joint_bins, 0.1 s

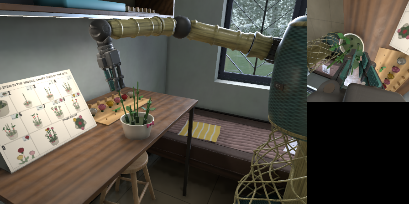R joints 103 21 76 64 -64 -97 -5, 885 -77 229, -25 3 -97, 70 -69 -20, 20. Torso joints 611. Camera 839 855 493, -11 -93 -34, -99 11 2

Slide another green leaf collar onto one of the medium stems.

127 129 127 130 128 130 129 0 128
